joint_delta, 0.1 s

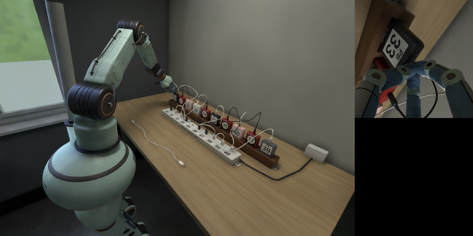R joints -41 46 84 -71 33 99, 604 372 129, 68 -4 -74, 74 0 68, 0, tips 0 -5 146, 8 4 148, -8 4 148. Torso joints 314. Base. Camera -100 -619 556, 53 71 -48, 81 -58 3

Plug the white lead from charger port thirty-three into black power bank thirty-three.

R501491498517504480500t500502500i492496496m508497496
